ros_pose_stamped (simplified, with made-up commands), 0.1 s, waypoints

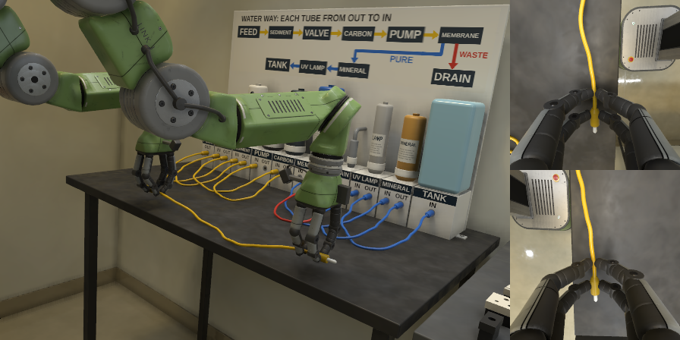R 432 -287 43, 0 3 -100, 100 6 0, 1, tips 19 -10 147, 18 7 148, -18 11 146, -18 -13 146. L 434 190 45, 1 -3 -100, -100 6 -1, 1, tips 18 7 147, 18 -9 148, -18 -12 146, -18 12 146. Base. Camera -238 -693 351, 75 63 -21, 65 -75 9
right_pose: {position: {x: 0.4319, y: -0.2867, z: 0.0431}, orientation: {x: -0.684, y: -0.729, z: -0.013, w: 0.011}}
right_gripper: {position: 0.0009}
right_thumb: {thumb_x: 0.0189, thumb_y: -0.0100, thumb_z: 0.1472}
right_index: {index_x: 0.0184, index_y: 0.0069, index_z: 0.1477}
right_middle: {middle_x: -0.0184, middle_y: 0.0112, middle_z: 0.1459}
right_ring: {ring_x: -0.0184, ring_y: -0.0128, ring_z: 0.1459}
left_pose: {position: {x: 0.4338, y: 0.1897, z: 0.0452}, orientation: {x: 0.684, y: -0.730, z: 0.013, w: 0.008}}
left_gripper: {position: 0.0006}
left_thumb: {thumb_x: 0.0181, thumb_y: 0.0072, thumb_z: 0.1471}
left_index: {index_x: 0.0184, index_y: -0.0094, index_z: 0.1475}
left_middle: {middle_x: -0.0184, middle_y: -0.0119, middle_z: 0.1461}
left_ring: {ring_x: -0.0184, ring_y: 0.0121, ring_z: 0.1459}
base: {forward: 0.0000, left: 0.0000, turn_left: 0.000}

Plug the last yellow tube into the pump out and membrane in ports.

right_pose: {position: {x: 0.4348, y: -0.2618, z: 0.0896}, orientation: {x: -0.634, y: -0.773, z: -0.012, w: 0.015}}
right_gripper: {position: 0.0000}
right_thumb: {thumb_x: 0.0188, thumb_y: 0.0164, thumb_z: 0.1315}
right_index: {index_x: 0.0184, index_y: -0.0309, index_z: 0.1219}
right_middle: {middle_x: -0.0184, middle_y: -0.0220, middle_z: 0.1253}
right_ring: {ring_x: -0.0184, ring_y: 0.0203, ring_z: 0.1262}
left_pose: {position: {x: 0.4369, y: 0.1829, z: 0.0944}, orientation: {x: 0.622, y: -0.783, z: 0.012, w: 0.013}}
left_gripper: {position: 0.0000}
left_thumb: {thumb_x: 0.0181, thumb_y: -0.0189, thumb_z: 0.1307}
left_index: {index_x: 0.0184, index_y: 0.0275, index_z: 0.1228}
left_middle: {middle_x: -0.0184, middle_y: 0.0216, middle_z: 0.1256}
left_ring: {ring_x: -0.0184, ring_y: -0.0216, ring_z: 0.1255}
base: {forward: 0.0006, left: -0.0001, turn_left: 0.000}
